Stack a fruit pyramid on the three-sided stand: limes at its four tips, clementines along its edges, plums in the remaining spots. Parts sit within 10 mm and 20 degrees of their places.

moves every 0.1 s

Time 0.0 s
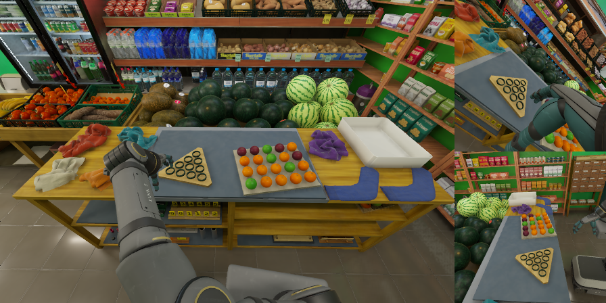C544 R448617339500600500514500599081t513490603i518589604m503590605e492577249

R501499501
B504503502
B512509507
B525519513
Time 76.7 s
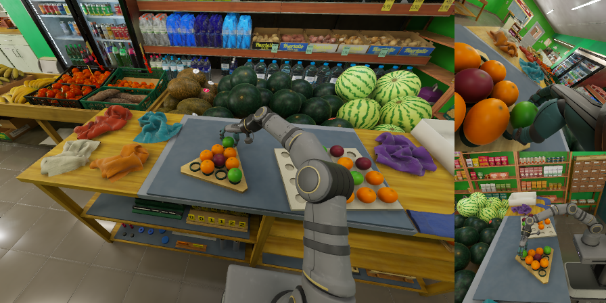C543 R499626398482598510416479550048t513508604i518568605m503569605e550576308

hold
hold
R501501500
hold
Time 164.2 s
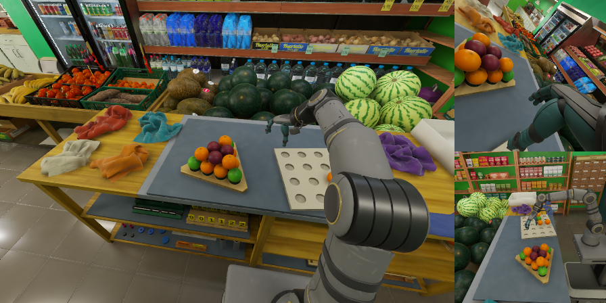C543 R547602378497600505448494585073t513496604i518582606m503582605e545553280

R579502479500528500500
R578503479499528500500
R578504479499528499500
R578505480499527499500
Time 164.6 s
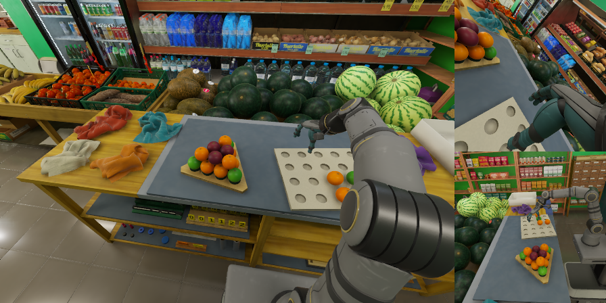C543 R570604372498600505474495596073t513496604i518582606m503582605e547551275

R577506480500527499500
R578507480500527500500
R578509479500527500500
R579510479500527500500e509504510
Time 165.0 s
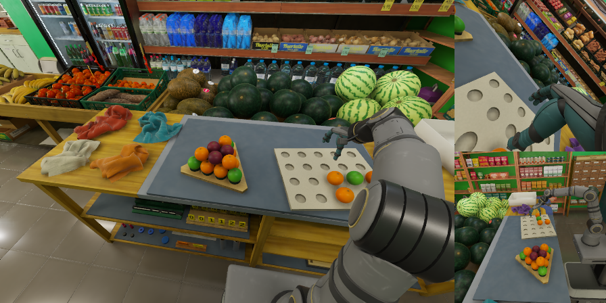C543 R593606366500600505502495600073t513496604i518582606m503582605e550551274

R578511479500526499500
R578512480500524499500
R577514480500523499500
R577516480500521500500
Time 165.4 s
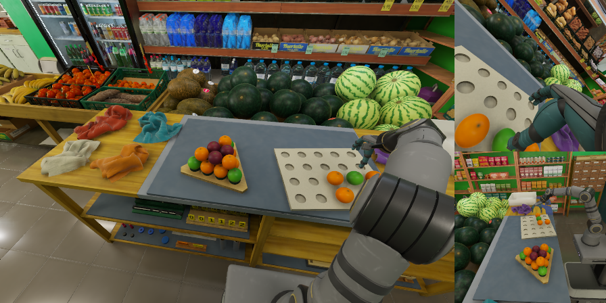C543 R614609360501600505524495597073t513496604i518582606m503582605e554554278

R571518482500518500500
R563520485500515499500
R547520489500511499500
R532519493500507499500
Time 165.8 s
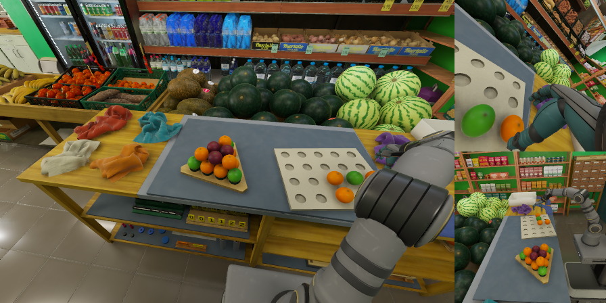C543 R633615356502600505540495591073t513496604i518582606m503582605e561558284

R518513496
hold
hold
hold
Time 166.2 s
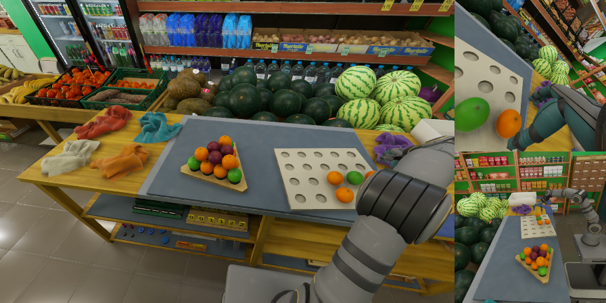C543 R638618355502600505543495590073t513496604i518582606m503582605e563560286

hold
hold
R500500500
R500501500
R499501500
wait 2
